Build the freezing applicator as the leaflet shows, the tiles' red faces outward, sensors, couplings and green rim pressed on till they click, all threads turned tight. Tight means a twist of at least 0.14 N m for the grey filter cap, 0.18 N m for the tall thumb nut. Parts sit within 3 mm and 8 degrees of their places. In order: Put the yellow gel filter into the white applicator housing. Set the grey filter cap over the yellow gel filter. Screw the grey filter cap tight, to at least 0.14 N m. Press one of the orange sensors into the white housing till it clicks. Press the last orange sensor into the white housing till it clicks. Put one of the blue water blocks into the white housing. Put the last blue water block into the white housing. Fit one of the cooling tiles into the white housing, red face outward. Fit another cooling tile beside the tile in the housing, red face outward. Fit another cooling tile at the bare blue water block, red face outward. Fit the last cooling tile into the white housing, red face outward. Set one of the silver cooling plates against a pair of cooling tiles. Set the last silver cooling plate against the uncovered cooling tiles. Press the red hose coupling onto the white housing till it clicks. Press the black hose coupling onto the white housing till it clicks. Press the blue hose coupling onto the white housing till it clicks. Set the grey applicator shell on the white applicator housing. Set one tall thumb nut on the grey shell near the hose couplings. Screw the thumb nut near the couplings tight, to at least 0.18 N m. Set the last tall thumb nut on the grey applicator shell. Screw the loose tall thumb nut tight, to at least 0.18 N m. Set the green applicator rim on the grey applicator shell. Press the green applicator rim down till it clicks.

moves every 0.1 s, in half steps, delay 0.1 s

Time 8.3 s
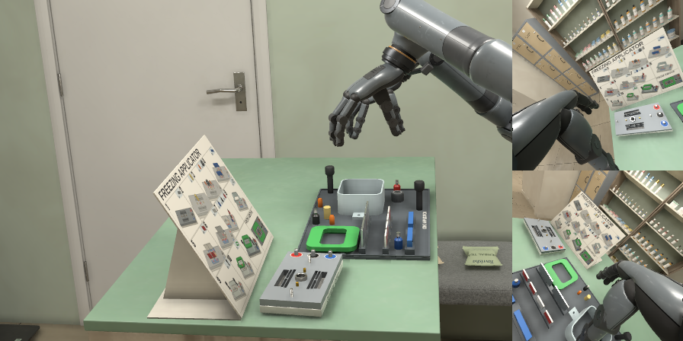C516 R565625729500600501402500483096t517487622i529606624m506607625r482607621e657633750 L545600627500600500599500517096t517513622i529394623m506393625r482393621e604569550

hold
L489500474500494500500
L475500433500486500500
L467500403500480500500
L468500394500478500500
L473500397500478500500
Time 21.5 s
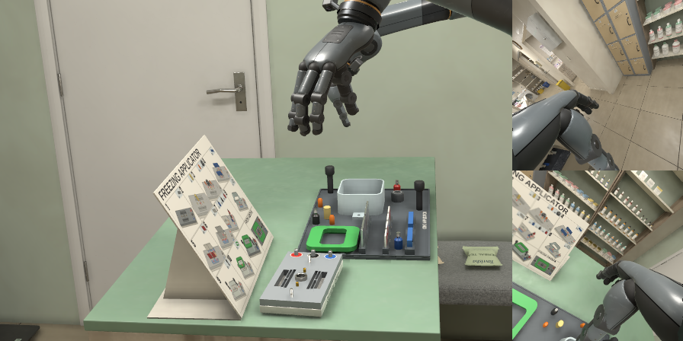C516 R533620736500600500404500528096t517487622i529606623m506607625r482604622e640554752 L520570545500600500571500570096t517513622i529394623m506393625r482393621e612547518

Rr503450451
Rr501477455
Rr500495476
hold
Rt500501500i500499500m500499500r500500497
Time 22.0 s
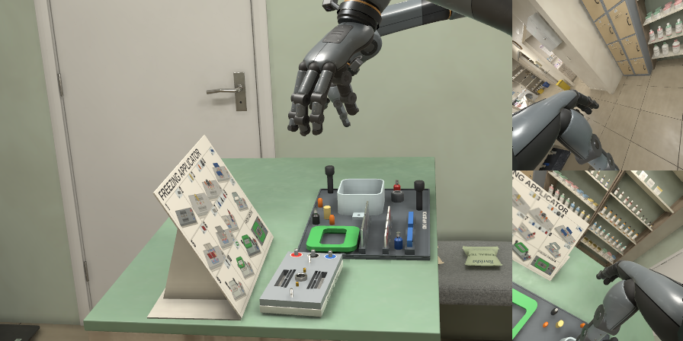C516 R533620736500600500404500528096t517487622i529606623m506607625r487540570e640554752 L520570545500600500571500570096t517513622i529394623m506393625r482393621e612547518

R500512500t500506502i499494501m500493500
R500532500t500512502i499489501m500488500e493498499
R502562499500498500500t500514501i499486501m500488500e483498496
R500584500t500511500i499488500m500488500
R500598500t500509499i499489500m500488500
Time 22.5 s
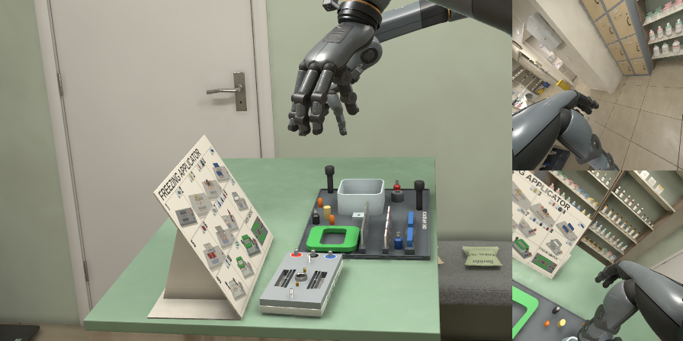C516 R533627736500600500404500528080t517499624i528594625m506596625r487540567e638553751 L521570545500600500571500570096t517513622i529394623m506393625r482393621e612547518

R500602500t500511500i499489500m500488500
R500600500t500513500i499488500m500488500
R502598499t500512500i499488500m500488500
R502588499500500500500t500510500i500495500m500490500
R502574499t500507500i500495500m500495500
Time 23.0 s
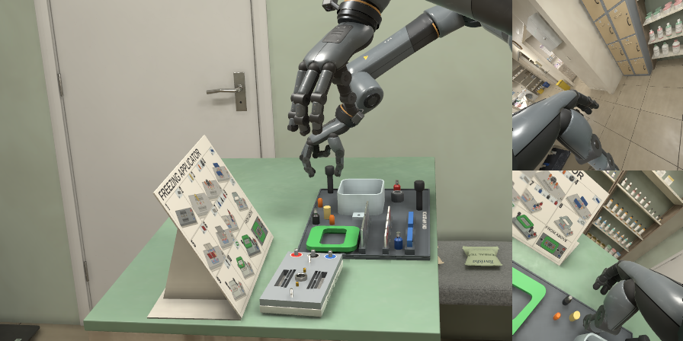C516 R533653736500600500404500528044t517516624i526575625m506577625r487540567e628557750 L520570545500600500571500570096t517513622i529394623m506393625r482393621e612547518

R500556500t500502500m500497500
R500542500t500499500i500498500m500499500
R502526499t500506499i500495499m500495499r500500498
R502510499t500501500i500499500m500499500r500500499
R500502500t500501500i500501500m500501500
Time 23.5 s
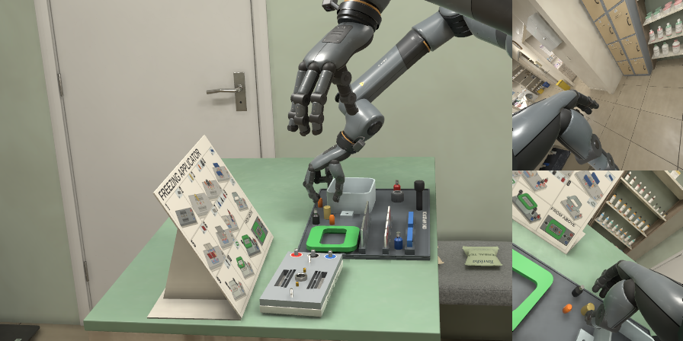C516 R533668736500600500404500528032t517522624i526570625m506570624r487540567e620562748 L520570545500600500571500570096t517513622i529394623m506393625r482393621e612547518

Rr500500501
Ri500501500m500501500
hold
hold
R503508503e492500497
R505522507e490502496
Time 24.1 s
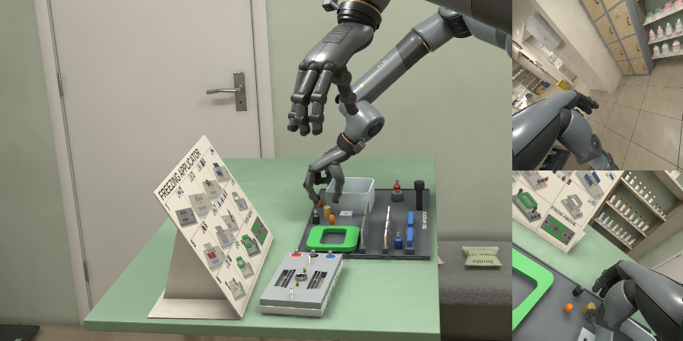C516 R533668736500600500404500528031t517523624i526571625m506571624r487540567e620562748 L520570545500600500571500570096t517513622i529394623m506393625r482393621e612547518

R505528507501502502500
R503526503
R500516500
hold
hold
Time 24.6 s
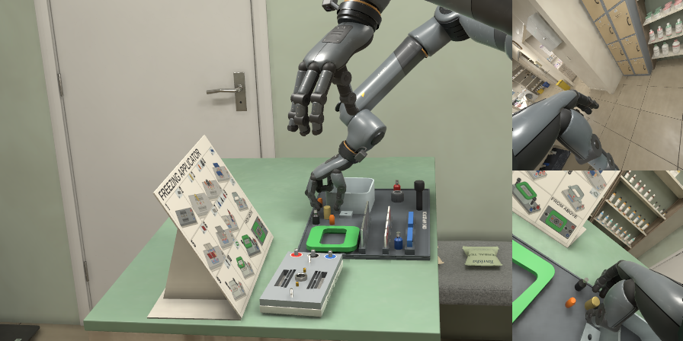C516 R534674737499600500404499528031t517523624i526571625m506571624r487540567e617564747 L520570545500600500571500570096t517513622i529394623m506393625r482393621e612547518

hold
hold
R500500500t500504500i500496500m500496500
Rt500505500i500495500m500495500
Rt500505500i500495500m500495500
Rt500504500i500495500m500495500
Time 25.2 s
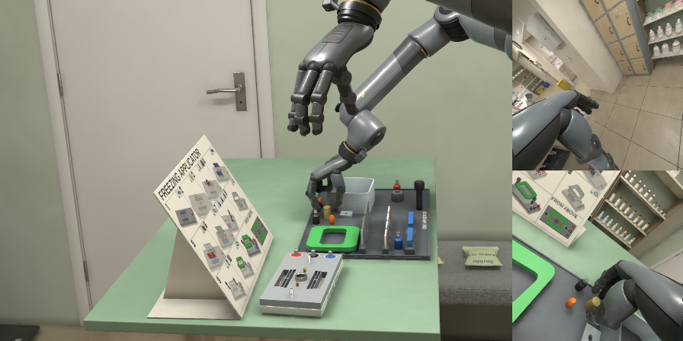C516 R534674737499600500404499528024t517527624i525567625m506567624r487540567e617564747 L520570545500600500571500570096t517513622i529394623m506393625r482393621e612547518

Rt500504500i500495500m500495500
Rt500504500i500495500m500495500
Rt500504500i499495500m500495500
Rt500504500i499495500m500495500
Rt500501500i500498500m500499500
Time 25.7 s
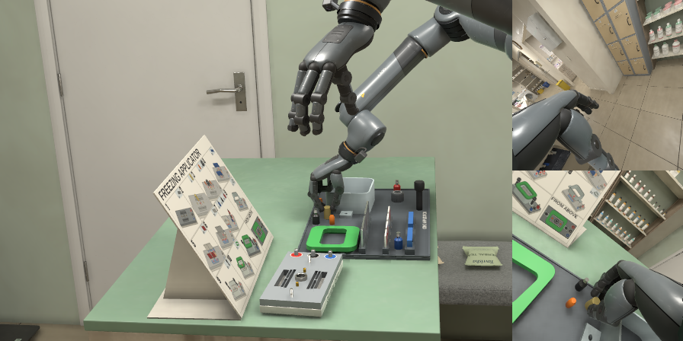C516 R534674737499600500404499528012t517531624i525560625m506560625r487540567e617564747 L520570545500600500571500570096t517513622i529394623m506393625r482393621e612547518

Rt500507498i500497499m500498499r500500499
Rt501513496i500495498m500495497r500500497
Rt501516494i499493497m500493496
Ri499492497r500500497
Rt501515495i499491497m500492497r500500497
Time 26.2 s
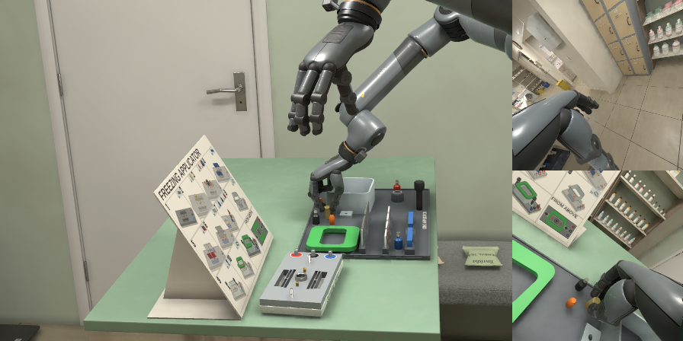C516 R534674737499600500404499528009t517533623i525559625m506559624r487541564e617564747 L520570545500600500571500570096t517513622i529394623m506393625r482393621e612547518

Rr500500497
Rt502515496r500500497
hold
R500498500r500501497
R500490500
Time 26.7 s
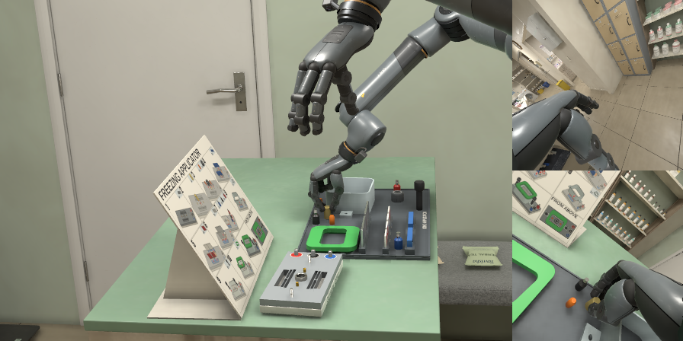C516 R534674737499600500404499528009t517533623i525559625m506559625r487541560e617564747 L520570545500600500571500570096t517513622i529394623m506393625r482393621e612547518

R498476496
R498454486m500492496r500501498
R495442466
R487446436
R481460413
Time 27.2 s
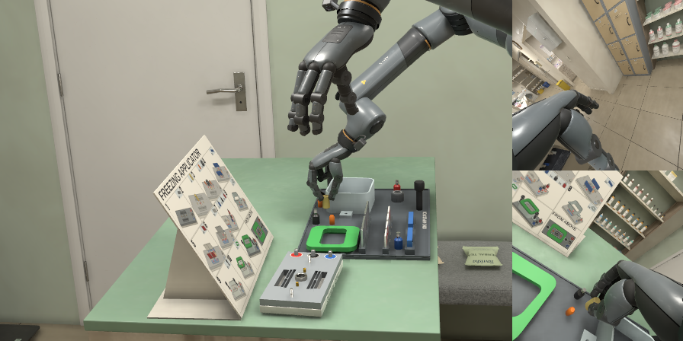C516 R533664732499600500404499529009t517533623i525559625m506559624r486542556e621560748 L520570545500600500571500570096t517513622i529394623m506393625r482393621e612547518

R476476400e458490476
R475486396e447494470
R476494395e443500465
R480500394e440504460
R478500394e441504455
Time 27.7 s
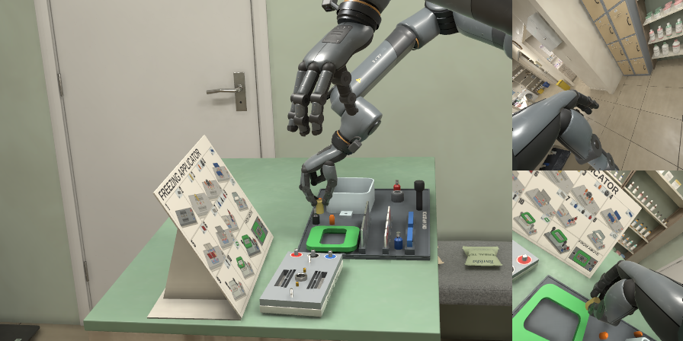C516 R527659705499600500404499528009t517533623i525558625m506559624r486542556e610558741 L520570545500600500571500570096t517513622i529394623m506393625r482393621e612546518

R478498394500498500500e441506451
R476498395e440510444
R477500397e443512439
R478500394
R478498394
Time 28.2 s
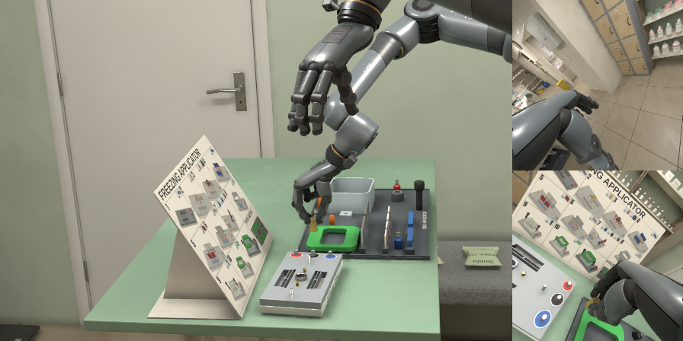C516 R521659677500600501404499528009t517533623i525558625m506559624r486542556e594561727 L520570545500600500571500570096t517513622i529394623m506393625r482393621e612547518

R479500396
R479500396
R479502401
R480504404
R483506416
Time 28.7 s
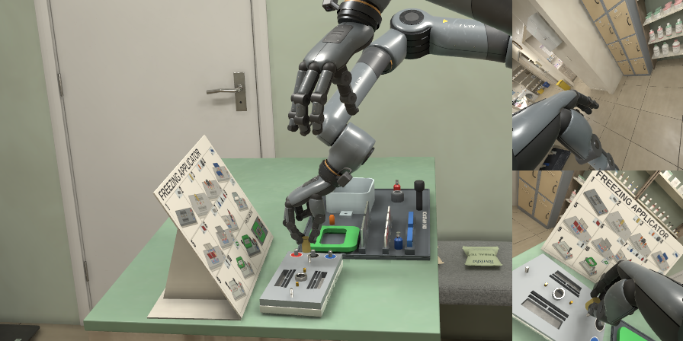C516 R515660649500600501404499528009t517533623i525558625m506559624r486542556e582566708 L520570545500600500571500570096t517513622i529394623m506393625r482393621e612547518

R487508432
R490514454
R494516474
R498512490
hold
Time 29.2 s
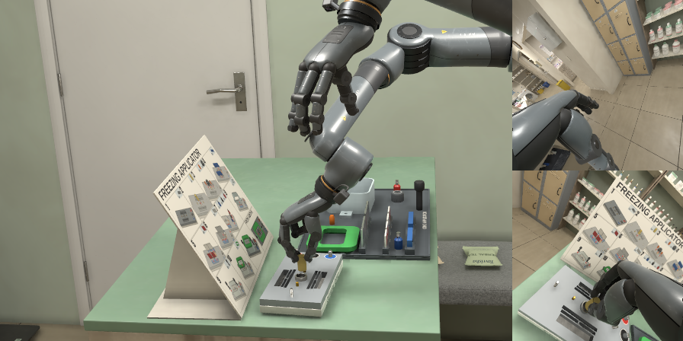C516 R512663635500600501404499528009t517533623i525558625m506559624r486542556e578571694 L520570545500600500571500570096t517513622i529394623m506393625r482393621e612547518

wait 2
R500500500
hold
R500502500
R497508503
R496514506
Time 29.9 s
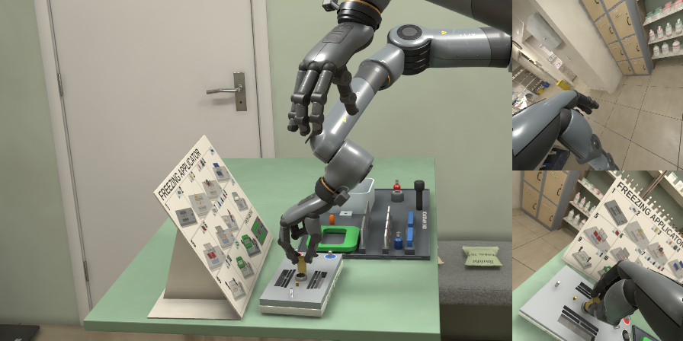C516 R512663635499600501404499528009t517533623i525558625m506559624r486542556e578572694 L520570545500600500571500570096t517513622i529394623m506393625r482393621e612547518

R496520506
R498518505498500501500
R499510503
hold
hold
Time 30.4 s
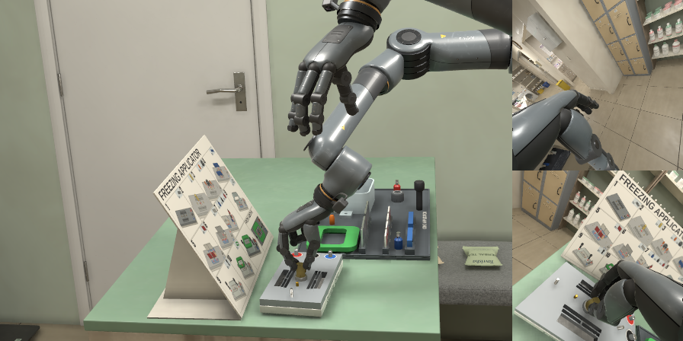C516 R511667636499600500404499528009t517533624i525558625m506559624r486542556e578574694 L520570545500600500571500570096t517513622i529394623m506393625r482393621e612547518

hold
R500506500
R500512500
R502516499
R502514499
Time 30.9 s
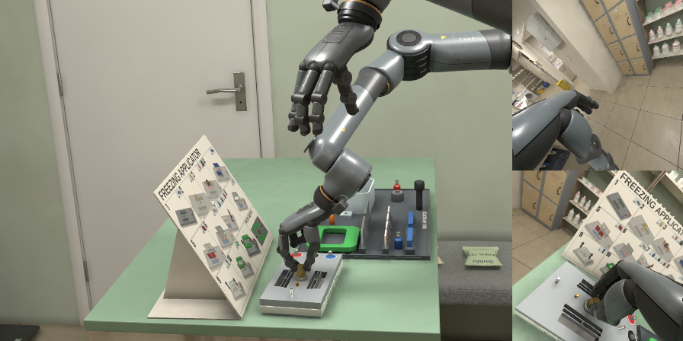C516 R511668636499600500404499528009t517533624i525558625m506559624r486542556e578575693 L520570545500600500571500570096t517513622i529394623m506393625r482393621e612547518

hold
R500502500
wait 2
Rt501508498i500496499m500496499
Rt500501500i500499500m500499500
Rt500499500i500501500m500501500
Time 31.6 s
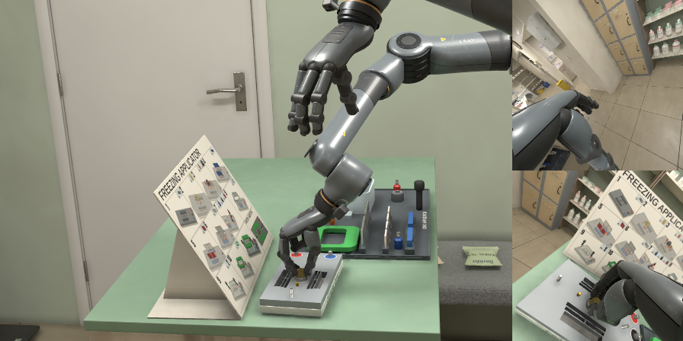C516 R511670636499600500404499528009t517533624i525559625m506559625r486542556e578576693 L520570545500600500571500570096t517513622i529394623m506393625r482393621e612547518

Rt500499500i500501500m500502500
Rt500498499i500502499m500502499
Rt500498500i500503500m500503500
Rt500492500i501510500m500509500r500499504
Rt500488500i501514500m500513500r500498506
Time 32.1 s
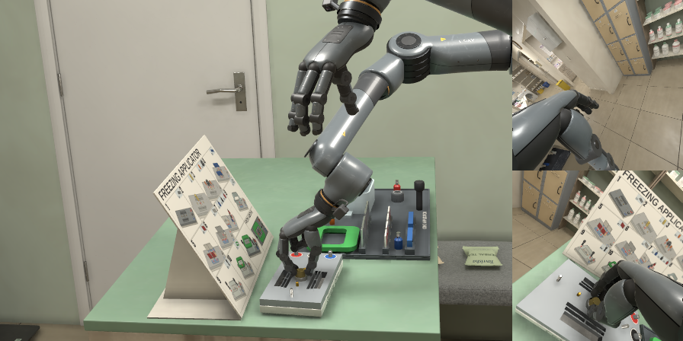C516 R511670636499600500404499528015t517530623i525561625m506562624r486542556e578576693 L520570545500600500571500570096t517513622i529394623m506393625r482393621e612547518

Rt500487500i501514500m500514500r500498507
Ri501509500r500499506
Rr500500504
hold
Rr500500501
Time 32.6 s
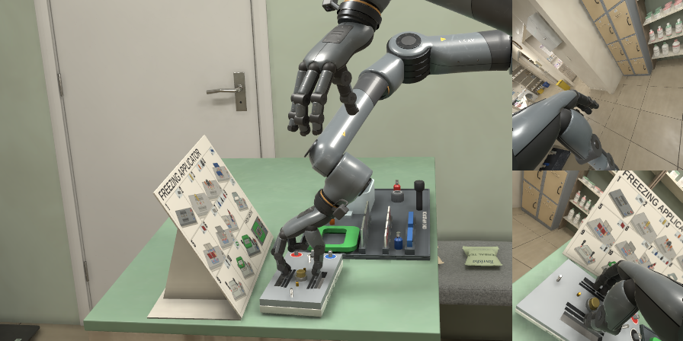C516 R511670636499600500404499528046t517516624i526578625m506578625r487540566e578576693 L520570545500600500571500570096t517513622i529394623m506393625r482393621e612547518

Rr500500501
hold
R500498500
R500490500
R500476500
R506468510500502500500
R518468529499504498500
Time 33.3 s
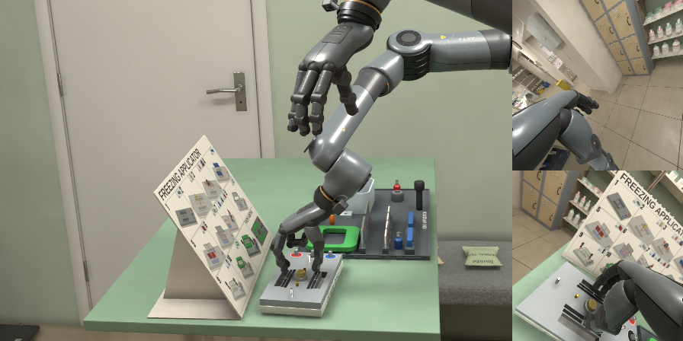C516 R511667636499600500404499528047t517515624i526578625m506579625r487540567e578575693 L520570545500600500571500570096t517513622i529394623m506393625r482393621e612547518

R532474556499510498500
R543484579500514500500
R551492592502516499500
R555498596502518499500
R555500596499518498500
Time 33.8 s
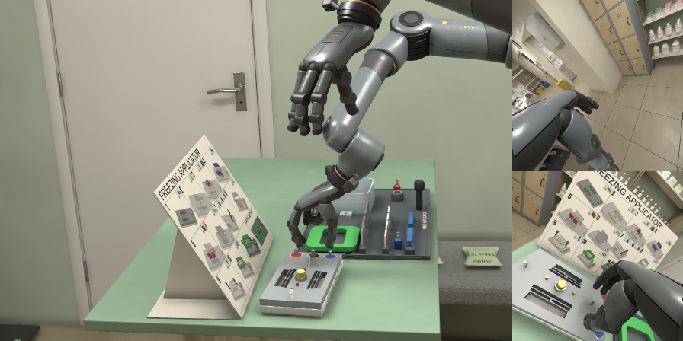C516 R521662654499600500408499538047t517515624i526578625m506579625r487540567e582567708 L520570545500600500571500570096t517513622i529394623m506393625r482393621e612547518

R555500596499518498500
R555500596502518499500e543474562
R553500597502518499500e545476557
R552500595501518497500
R555500596501516497500
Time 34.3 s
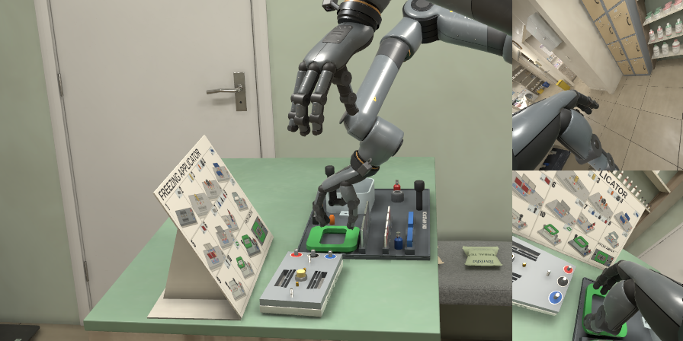C516 R536662680499600500415499553047t517515624i526578625m506579625r487540567e593560726 L520570545500600500571500570096t517513622i529394623m506393625r482393621e612547518

R555500596502516499500
R554500595500518500500
R554502595500518500500
R552502595502518499500
R555500596501518497500
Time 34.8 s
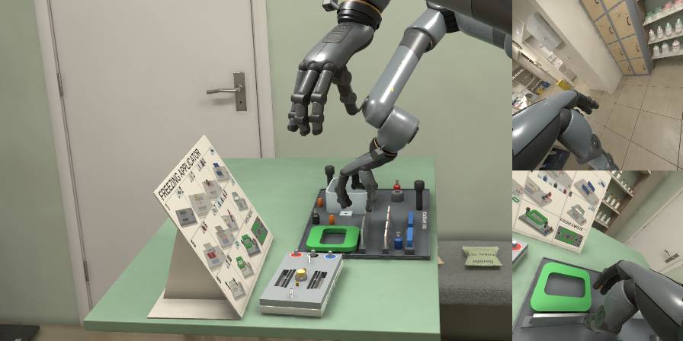C516 R550662706499600500425499566047t517515624i526578625m506579625r487540567e611558742 L520570545500600500571500570096t517513622i529394623m506393625r482393621e612547518

R555500596499518498500
R555500596500518500500
R552500595502516499500
R554500595502516499500
R554500595500518500500
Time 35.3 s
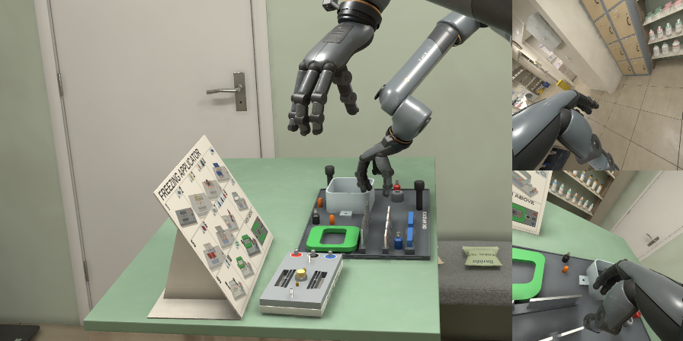C516 R565662732500600500436500577047t517515624i526578625m506579625r487540567e634557752 L520570545500600500571500570096t517513622i529394623m506393625r482393621e612547518

R553504593500518500500
R551508594500518500500
R548512586500516500500
R540518570500512500500
R529526551502508499500
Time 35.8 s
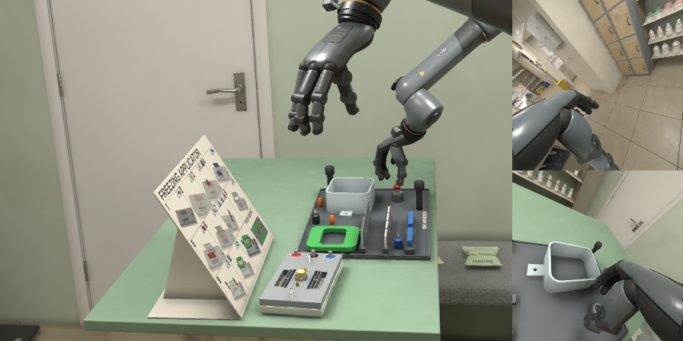C516 R578664756499600500449500586047t517515624i526578625m506579625r487540567e655558753 L521570545500600500571500570096t517513622i529394623m506393625r482393621e612547518

R517532530502506499500
R505526513
R502514504
hold
R502500499
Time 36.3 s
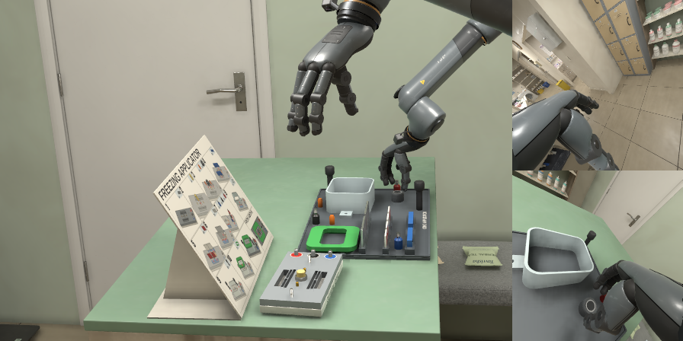C516 R581670762500600500452500588047t517515624i526578625m506579625r487540567e654558753 L520570545500600500571500570096t517513622i529394623m506393625r482393621e612547518

hold
R500500500
hold
hold
hold
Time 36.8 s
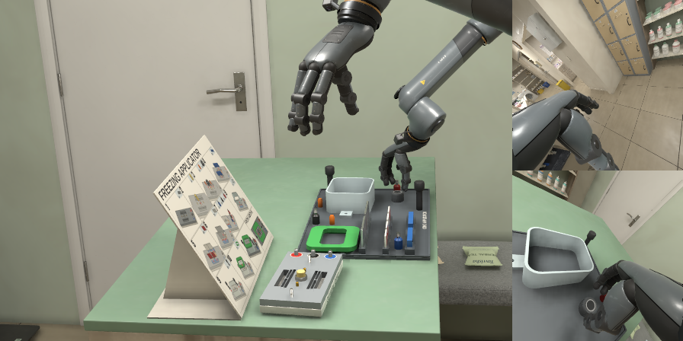C516 R582670762500600500452500588047t517515624i526578625m506579625r487540567e654558753 L520570545500600500571500570096t517513622i529394623m506393625r482393621e612547518

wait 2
R501516502
R501530502
R500532500
R500524500
R502514499
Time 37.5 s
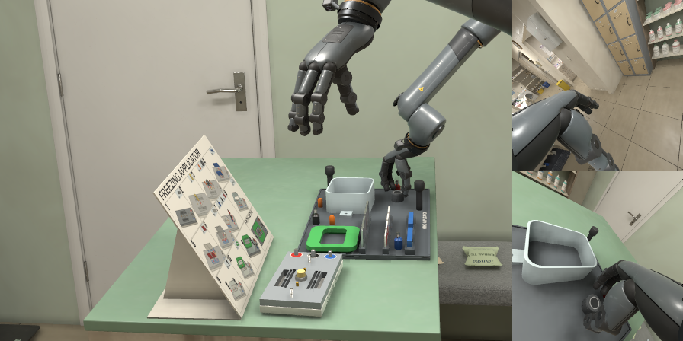C516 R582675762500600500452500588047t517515624i526578625m506579625r487540567e649559754 L520570545500600500571500570096t517513622i529394623m506393625r482393621e612547518

R502504499
hold
hold
Rt500503500i500497500m500497500
Rt500505500i500495500m500495500
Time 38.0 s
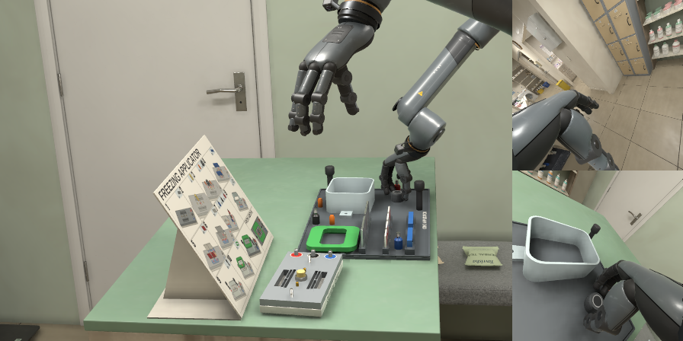C516 R582677762500600500452500588047t517515624i526578625m506578625r487540567e647559754 L521570545500600500571500570096t517513622i529394623m506393625r482393621e612547518

Rt500505500i500495500m500495500
Rt500505500i499495500m500495500
Rt500504500i499495500m500495500
Rt500504500i499495500m500495500
Rt500504500i499494500m500495500
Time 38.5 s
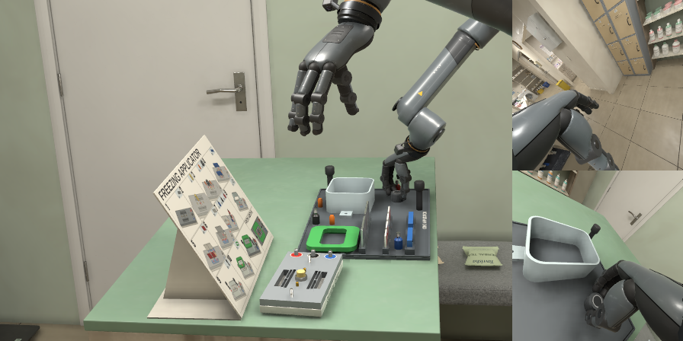C516 R582677762500600500452500588032t517522624i526570625m506570625r487540567e647559754 L520570545500600500571500570096t517513622i529394623m506393625r482393621e612547518

Rt500505500i499494500m500495500
Rt500501500i500499500m500499500
Rt501508498i500497498m500497498r500500499
Rt501516496i499493498m500494497r500500497
Rt502521494i499490497m500491496
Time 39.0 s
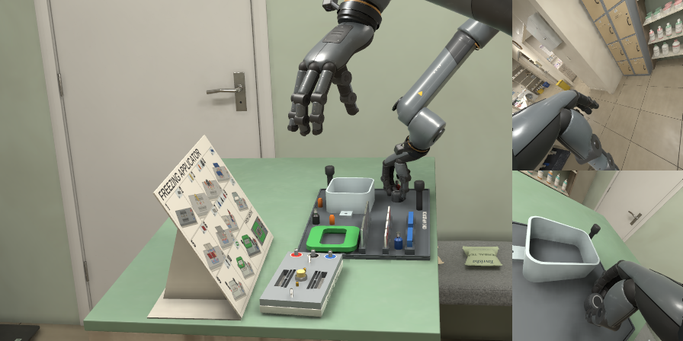C516 R582677762500600500452500588026t517524624i525567624m506567624r487540566e647559754 L520570545500600500571500570096t517513622i529394623m506393625r482393621e612547518

Rt502519495r500500497
Rt502519495i499489497m500490497r500500497
Rr500500497
Rr500500497
hold
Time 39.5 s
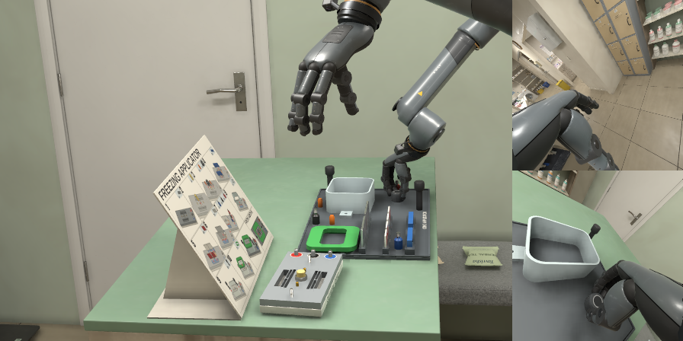C516 R582677762500600500452500588025t517525623i525566624m506567624r487540561e647559754 L520570545500600500571500570096t517513622i529394623m506393625r482393621e612547518

Rr500501497
R500492500
R499478498
R494454492500498500500r500501499
R489436479500494500500
R475432454500486500500
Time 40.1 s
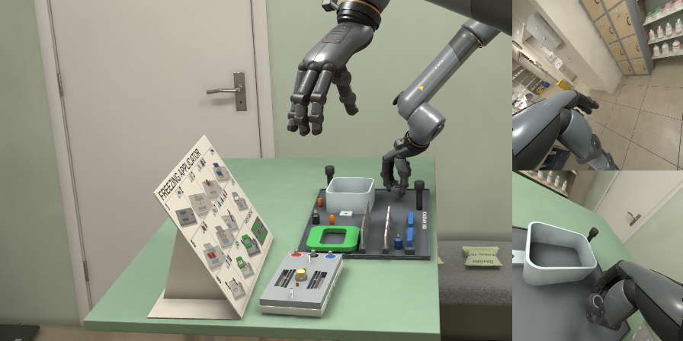C516 R581672762500600500452499588025t517525623i525566624m506567624r487542558e652558754 L520570545500600500571500570096t517513622i529394623m506393625r482393621e612547518

R460442428500478500500
R448462411499472498500
R445480404499472498500
R444492404500472500500
R445498402498470501500
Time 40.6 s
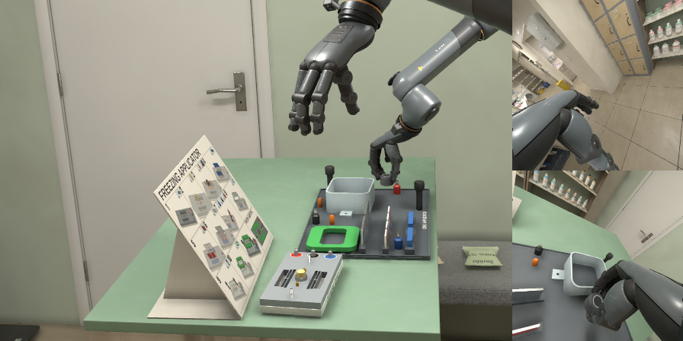C516 R571659742500600501435500576025t517525623i525566624m506567624r487542557e651557753 L521570545500600500571500570096t517513622i529394623m506393625r482393621e612547518

R446500401498470501500
R446500401500470500500e415500487
R445498402500470500500e412498480
R443500402498470501500
R444502400498470501500
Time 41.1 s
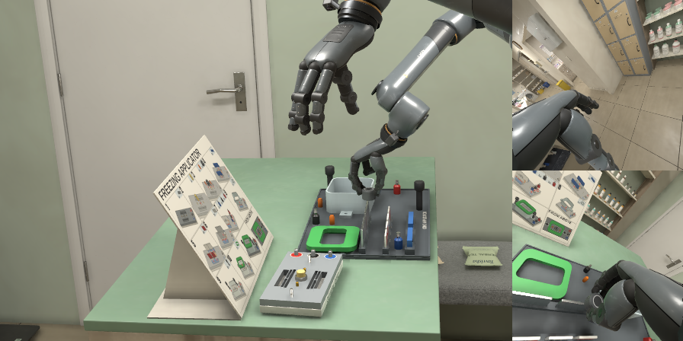C516 R556659716500600501417500555025t517525623i525566624m506567624r487542557e629558750 L521570545500600500571500570096t517513622i529394623m506393625r482393621e612546518

R445500402501472502500
R446498401501470502500
R447498403498470501500e431504457
R447498403498470501500e433504452
R445498402500472500500e432508446
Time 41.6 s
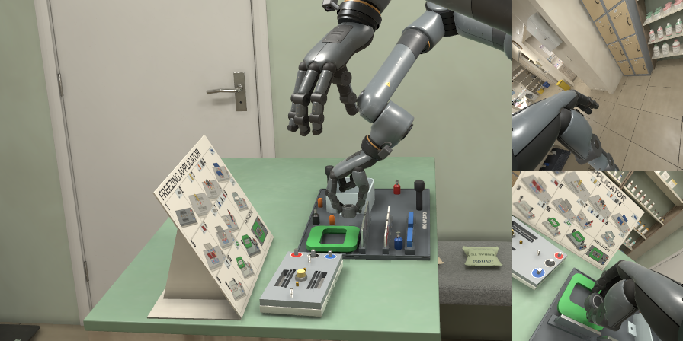C516 R541659689500600500405500530025t517525623i525566624m506567624r487542557e608560740 L520570545500600500571500570096t517513622i529394623m506393625r482393621e612546518

R445500402498472501500e439512445
R446500401499470503500
R446498401499470503500
R445498404498470501500
R446504405500470500500
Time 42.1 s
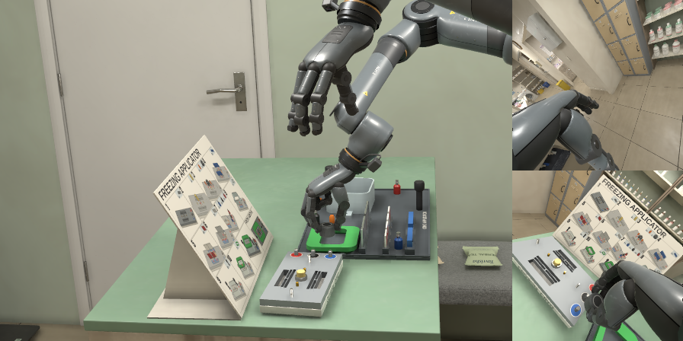C516 R526659662500600500400500503025t517525623i525566624m506567624r487542557e592563725 L520570545500600500571500570096t517513622i529394623m506393625r482393621e612547518

R447506407501472502500
R454512419499476503500
R462518433498480501500
R476526458498486501500
R487528479
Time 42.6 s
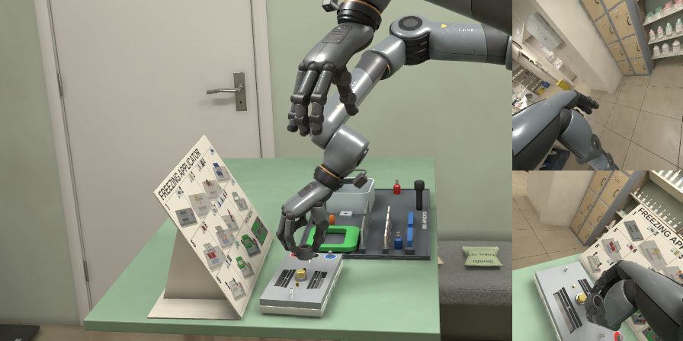C516 R513661639500600501402500479025t516525623i525566624m506567624r487542557e582570708 L520570545500600500571500570096t517513622i529394623m506393625r482393621e612547518

R496522495499498503500
hold
R499502503
Rt503520495i499490498r500501499
hold
